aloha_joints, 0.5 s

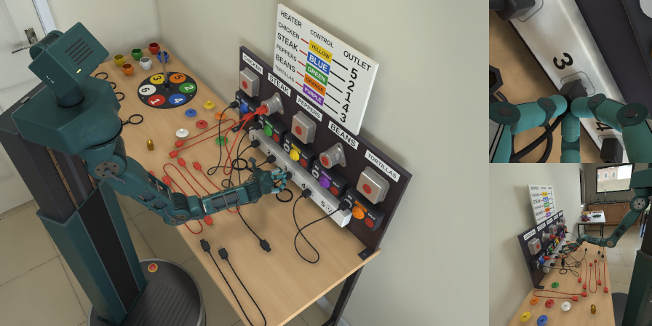R joints -40 21 77 48 -73 17, 452 468 81, 49 78 -39, 84 -30 46, 6, tips 0 -13 151, 9 5 149, -9 5 150. Torso joints 675. Base. Camera 705 -571 1308, -25 63 -73, 92 38 1
[-0.701, 0.366, 1.335, 0.834, -1.268, 0.300, 0.04, 0.000, -0.013, 0.151, 0.009, 0.005, 0.149, -0.009, 0.005, 0.150, 0.675, 0.000, 0.000, 0.000]

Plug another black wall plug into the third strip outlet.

[-0.717, 0.430, 1.229, 0.839, -1.227, 0.275, 0.00, 0.000, -0.007, 0.148, 0.003, 0.001, 0.147, -0.001, 0.001, 0.147, 0.675, 0.000, 0.000, 0.000]
